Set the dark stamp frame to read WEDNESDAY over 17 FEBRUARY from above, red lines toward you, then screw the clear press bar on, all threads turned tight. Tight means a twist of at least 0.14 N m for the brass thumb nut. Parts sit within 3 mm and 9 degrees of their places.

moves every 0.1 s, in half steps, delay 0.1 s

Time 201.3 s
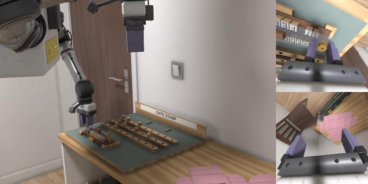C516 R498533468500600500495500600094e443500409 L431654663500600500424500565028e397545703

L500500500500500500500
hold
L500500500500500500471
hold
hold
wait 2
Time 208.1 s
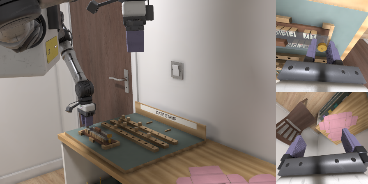C516 R498533468500600500495500600094e443500409 L431654663500600500438500578028e397545703

hold
hold
L500500500500500500471
hold
hold
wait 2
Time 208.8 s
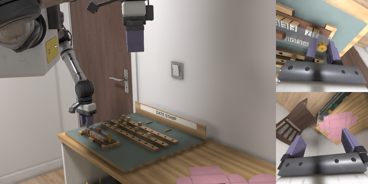C516 R498533468500600500495500600094e443500409 L431654663500600500426500568023e397545703

hold
L501500499500504500500
L501500499500526500500
L501500499500552500500
L501500499500576500500
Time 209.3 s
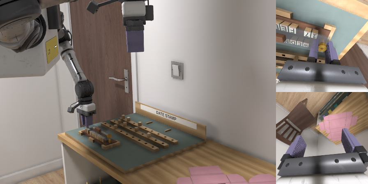C516 R498533468500600500495500600094e443500409 L431654663500600500436500577020e397545703

L501500499500594500500
L501500499500602500500
L501500499500602500500
L501500499500602500500
L501500499500604500500
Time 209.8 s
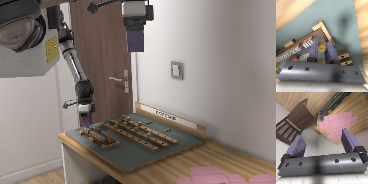C516 R498533468500600500495500600094e443500409 L431654663500600500518500598020e400544704

L501500499500604500500
L501500499500602500500
L501500499500602500500
L501500499500604500500
L501500499500604500500
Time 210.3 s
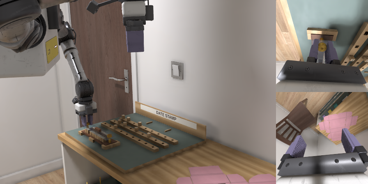C516 R498533468500600500495500600094e443500409 L431654663500600500591500542020e402543704

L501500499500602500500
L501500499500602500500
L501500499500602500500
L501500499500604500500
L501500499500604500500
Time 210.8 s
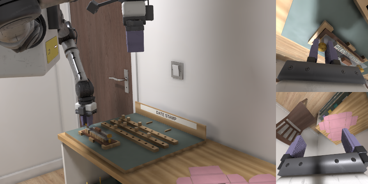C516 R498533468500600500495500600094e443500409 L431654663500600500587500451020e404543705

L501500499500602500500
L501500499500602500500
L501500499500602500500
L501500499500604500500
L501500499500604500500
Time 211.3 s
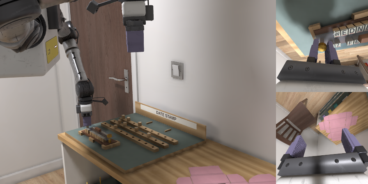C516 R498533468500600500495500600094e443500409 L431654663500600500510500401020e406542705

L501500499500600500500
L501500499500582500500
L501500499500558500500
L501500499500532500500
hold
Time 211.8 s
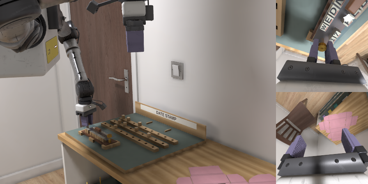C516 R498533468500600500495500600094e443500409 L431654663500600500441500419020e407542705

hold
hold
L501500499500498500510
L501500499500498500509
hold
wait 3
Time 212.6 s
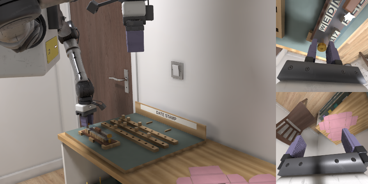C516 R498533468500600500495500600094e443500409 L432654663500600500439500421030e407542705

L500500500500486500500
L500500500500460500500
L499500501500432500500
L499500501500408500500
L500500500500396500500
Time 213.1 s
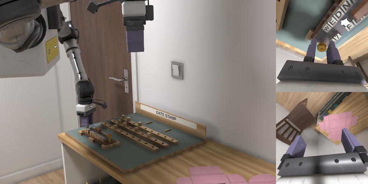C516 R498533468500600500495500600094e443500409 L432654663500600500464500407029e407542705

L500500500500392500500
L499500499500392500500
L499500499500392500500
L500500500500392500500
L500500500500392500500
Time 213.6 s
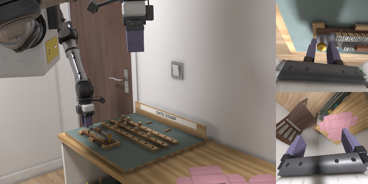C516 R498533468500600500495500600094e443500409 L431654663500600500557500418029e405542705

L500500500500392500500
L500500500500392500500
L500500500500392500500
L500500500500390500500
L500500500500392500500
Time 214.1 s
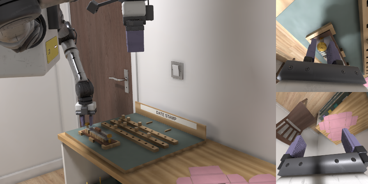C516 R498533468500600500495500600094e443500409 L431654663500600500600500505029e403543704

L500500500500392500500
L500500500500392500500
L500500500500392500500
L500500500500392500500
L500500500500390500500
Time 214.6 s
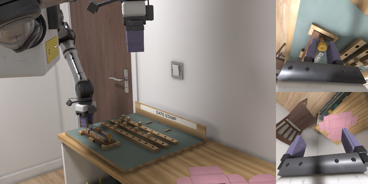C516 R498533468500600500495500600094e443500409 L431654663500600500550500587029e401544704

L500500500500390500500
L500500500500392500500
L500500500500392500500
L500500500500392500500
L500500500500404500500
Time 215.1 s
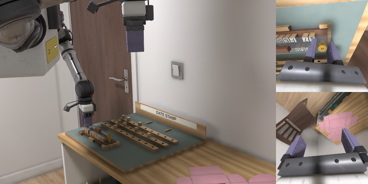C516 R498533468500600500495500600094e443500409 L431654663500600500453500588029e398545703

L500500500500426500500
L500500500500452500500
hold
hold
hold
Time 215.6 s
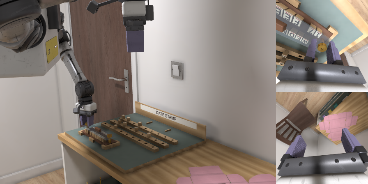C516 R498533468500600500495500600094e443500409 L431654663500600500412500548029e395546703

L501500501500500500471
hold
L500500500
hold
hold
hold
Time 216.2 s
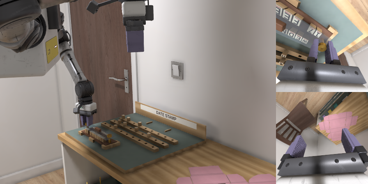C516 R498533468500600500495500600094e443500409 L431654663500600500412500548021e395546703

L501500499499514499500
L501500499499540499500
L501500499499570499500
L501500499500594500500
L501500499500606500500
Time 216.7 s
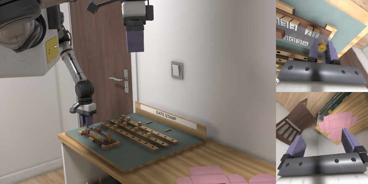C516 R498533468500600500495500600094e443500409 L431654663500600500429500570020e397545703

L501500499499608499500
L501500499499610499500
L501500499500612500500
L501500499500610500500
L501500499500610500500
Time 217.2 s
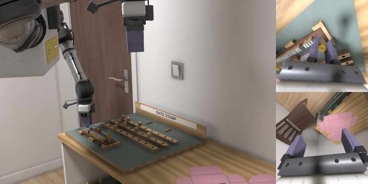C516 R498533468500600500495500600094e443500409 L431654663500600500521500598020e400544704

L501500499499610499500
L501500499499610499500
L501500499500610500500
L501500499500610500500
L501500499500612500500
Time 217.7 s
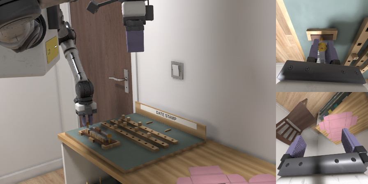C516 R498533468500600500495500600094e443500409 L431654663500600500594500533020e403543704

L501500499500612500500
L501500499500610500500
L501500499500610500500
L501500499500610500500
L501500499500610500500
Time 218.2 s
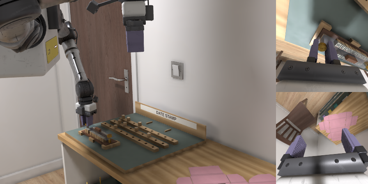C516 R498533468500600500495500600094e443500409 L431654663500600500577500436020e405543705

L501500499500596500500
L501500499499570499500
L500500497499542499500
L501500499500520500500
hold
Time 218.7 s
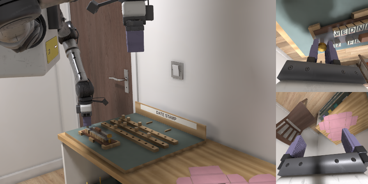C516 R498533468500600500495500600094e443500409 L431654664500600500514500401020e406542705

hold
L501500499500528500500
L501500499500556500500
L500500497500570500500
L499500499500566500500
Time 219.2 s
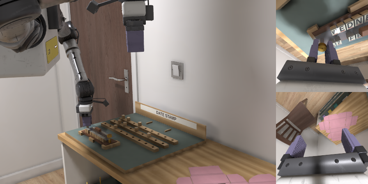C516 R498533468500600500495500600094e443500409 L432654664500600501492501400020e406542705

L499500499499542501500
hold
L501500499500504500500
hold
hold
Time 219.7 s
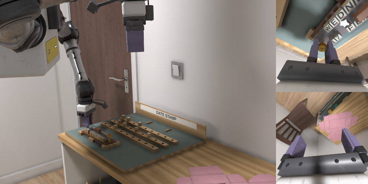C516 R498533468500600500495500600094e443500409 L431654663500600500461500408020e407542705

L499500499499534499500
L499500499499564499500
L500500500500548500500
L500500500500518500500
hold
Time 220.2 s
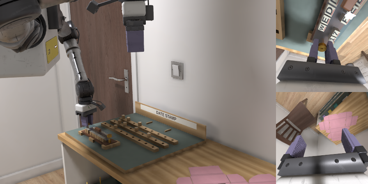C516 R498533468500600500495500600094e443500409 L431654663500600500436500424020e407542705

L500500500
L500500500501500501520
hold
hold
hold
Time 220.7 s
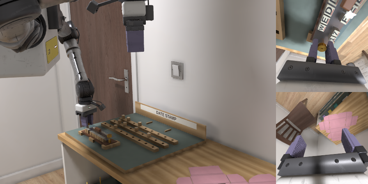C516 R498533468500600500495500600094e443500409 L431654663500600500435500424027e407542705

hold
hold
L500496500
L500478500
L500454500
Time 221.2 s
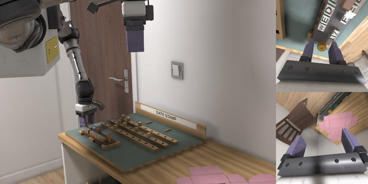C516 R498533468500600500495500600094e443500409 L431653663500600500435500424040e407542705

L501426501
L500406500
L499400501
L500406500
L500424500
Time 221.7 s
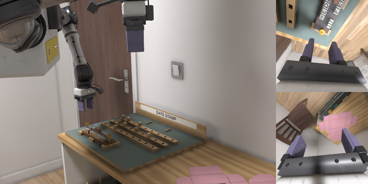C516 R498533468500600500495500600094e443500409 L431631663500600501435500424040e406524707

L500446500
L500472500
hold
hold
hold
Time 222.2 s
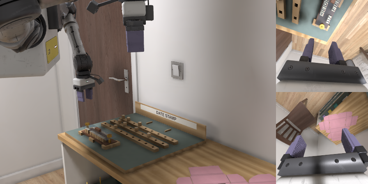C516 R498533468500600500495500600094e443500409 L431622663500600500435500424040e405511707

L500500500
hold
hold
hold
hold
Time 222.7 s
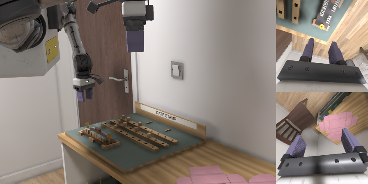C516 R498533468500600500495500600094e443500409 L431622663500600500435500424040e405512707

hold
hold
hold
hold
hold
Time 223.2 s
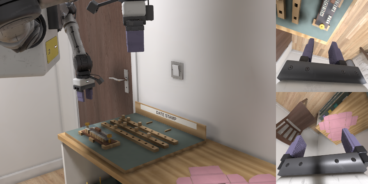C516 R498533468500600500495500600094e443500409 L431622663500600500435500424040e405512707

done
